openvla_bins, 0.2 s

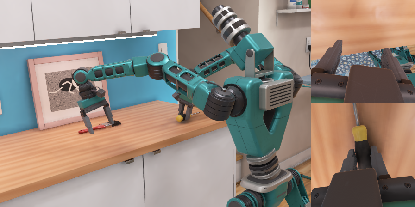R 138 58 2005, -13 86 49, 80 38 -47, 31. L -213 87 1623, 33 92 20, 80 -38 45, 80. Camera 523, -3 -98 -22

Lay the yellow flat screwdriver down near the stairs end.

129 131 129 128 128 128 0 128 128 128 128 128 128 218
